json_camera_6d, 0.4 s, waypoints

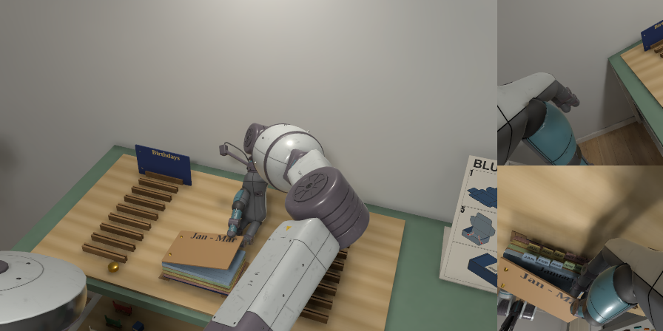R -33 164 1253, -36 59 -72, 23 81 54, 1, tips 22 45 153, 34 66 155, 9 67 155. L -714 -13 1236, -1 80 60, -21 59 -78, 119, tips 21 13 152, 30 -130 154, 6 -130 154. Base. Camera 985, 1 -80 -61
{"right": {"position": [-0.033, 0.164, 1.253], "rotation": [-0.905, -0.027, 0.426, 0.232, 0.806, 0.545], "gripper": 0.001, "thumb": [0.022, 0.045, 0.153], "index": [0.034, 0.066, 0.155], "middle": [0.009, 0.067, 0.155]}, "left": {"position": [-0.714, -0.013, 1.236], "rotation": [0.978, 0.131, -0.162, -0.208, 0.591, -0.780], "gripper": 0.119, "thumb": [0.021, 0.013, 0.152], "index": [0.030, -0.130, 0.154], "middle": [0.006, -0.130, 0.154]}, "base": [0.000, 0.000, 0.000]}

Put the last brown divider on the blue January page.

{"right": {"position": [-0.034, 0.165, 1.249], "rotation": [-0.896, -0.080, 0.436, 0.266, 0.690, 0.673], "gripper": 0.009, "thumb": [0.022, 0.040, 0.153], "index": [0.034, 0.073, 0.155], "middle": [0.009, 0.074, 0.155]}, "left": {"position": [-0.714, -0.012, 1.235], "rotation": [0.978, 0.131, -0.162, -0.209, 0.591, -0.780], "gripper": 0.119, "thumb": [0.021, 0.013, 0.152], "index": [0.030, -0.130, 0.154], "middle": [0.006, -0.130, 0.154]}, "base": [0.000, 0.000, 0.000]}
